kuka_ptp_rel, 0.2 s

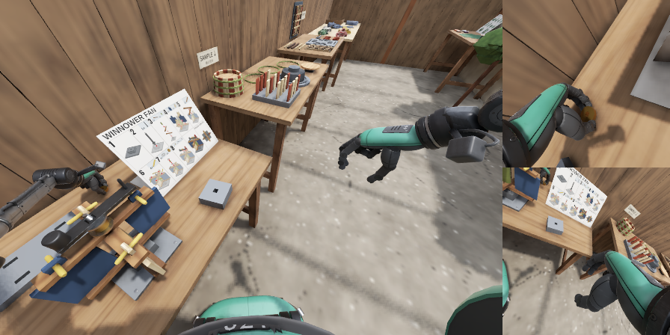R joints -1 62 23 132 84 -83 -8, 381 -281 291, 0 1 -100, 76 64 0, 50, tips 15 14 124, 24 79 125, 6 79 125, -10 40 66, -22 39 59. L joints 46 49 -39 41 53 -38 18, 574 589 16, 0 -1 -100, -87 -49 0, 25, tips 16 -27 124, 24 -67 125, 6 -69 125, -10 -40 60, -21 -40 54. Torso joints 276. Base. Head -3 41. Camera 123 -5 591, 68 -4 -73, -6 -100 1

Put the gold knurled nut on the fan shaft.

R: PTP_REL {A1 -0.04, A2 -0.04, A3 0.07, A4 0.03, A5 0.00, A6 -0.03, A7 -0.01}
R: GRIP(49.8)
L: PTP_REL {A1 -0.50, A2 1.17, A3 0.16, A4 2.22, A5 -0.30, A6 -1.04, A7 1.19}
L: GRIP(10.8)
L: SET_thumb({thumb_x -1.2, thumb_y 10.9, thumb_z 5.7})
L: SET_index({index_x 1.0, index_y -5.2, index_z 2.6})
L: SET_middle({middle_x 0.2, middle_y -6.2, middle_z 2.8})
L: SET_little({little_x -0.3, little_y 0.0, little_z -1.4})
